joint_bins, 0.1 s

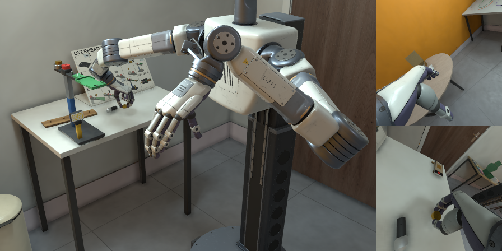R joints 76 38 126 59 47 73 -64, 186 -707 52, 0 0 -100, -94 34 0, 18, tips 15 29 124, 24 62 126, 7 62 125, -10 42 57, -22 42 52. L joints 69 64 -33 112 70 -99 35, 520 347 433, 0 0 -100, -100 0 0, 96, tips 15 12 123, 21 -106 124, 4 -106 125, -13 -107 122, -28 -104 102. Torso joints 712. Base. Camera 896 992 841, -48 -76 -45, -84 54 0

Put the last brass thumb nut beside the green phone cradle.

138 123 121 135 125 130 123 8 128 128 128 128 128 128 128 128 128 127 129 127 128 128 128 128 128 128 128 128 128 128 255 128 128 128 128 128 128 128 128 128 128 128 128 128 128 128 128 128 128 128
